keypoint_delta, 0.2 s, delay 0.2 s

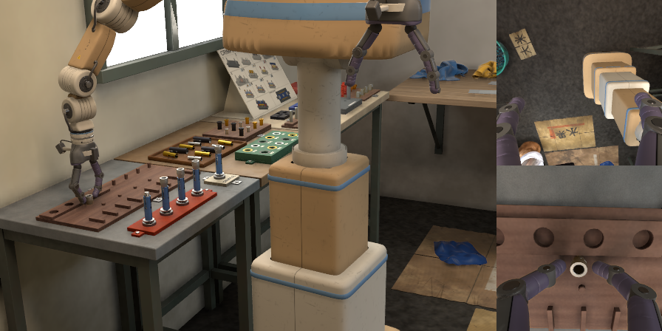R -442 618 1730, 0 100 0, 47 0 88, 30, tips 0 -24 146, 0 23 146. L 231 226 1148, 0 100 0, -84 0 54, 126, tips 0 75 146, 0 -74 147. Base. Camera 641, -1 30 95, 100 3 0

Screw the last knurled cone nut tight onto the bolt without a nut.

R500500500504500508496500492t500505500i500496500 L500500500501500500501500500 B500500500
